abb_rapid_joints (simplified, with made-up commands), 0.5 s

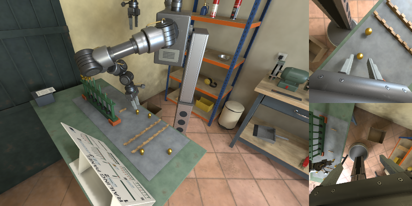R joints 156 18 -125 129 -41 42 -159, 361 -139 506, 0 0 -100, 0 -100 0, 110. L joints 73 36 -124 132 -64 -22 -1, 220 256 82, -29 1 -96, 4 100 0, 41. Torso joints 905. Base. Camera -37 1026 710, 14 -79 -60, -98 -21 6
T_ROB_R: MoveAbsJ [156.2,17.5,-125.0,129.3,-41.2,42.2,-159.3], v10, fine, tool0;
T_ROB_R: g_MoveTo 110.0;
T_ROB_L: MoveAbsJ [73.4,35.6,-124.0,132.1,-64.0,-21.6,-0.6], v10, fine, tool0;
T_ROB_L: g_MoveTo 40.9;
Set_torso [905.2];
Set_base [0.0,0.0,0.0];

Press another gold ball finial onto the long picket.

T_ROB_L: MoveAbsJ [67.0,35.3,-124.2,124.4,-60.7,-24.5,-7.7], v100, fine, tool0;
Set_base [0.1,0.0,0.0];
